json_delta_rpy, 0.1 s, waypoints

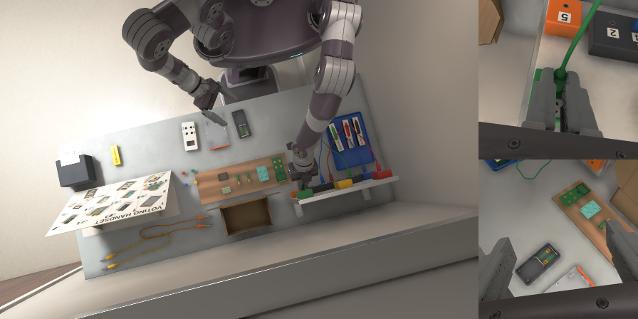R 264 -195 288, 53 57 -63, 82 -52 23, 94. L 578 10 206, 56 0 -83, 0 100 0, 12. Base. Camera 530 -228 1396, -8 3 -100, 23 97 1

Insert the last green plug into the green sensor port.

{"right": {"position": {"x": 0.6, "y": 0.3, "z": 0.7}, "rotation": {"roll": -0.1, "pitch": -0.1, "yaw": 0.0}}, "left": {"position": {"x": -0.2, "y": 0.0, "z": -0.1}, "rotation": {"roll": 0.2, "pitch": -0.3, "yaw": 0.0}, "grip": 0.00}, "base": {"forward": -0.4, "left": -0.1, "turn_left": 0.0}}
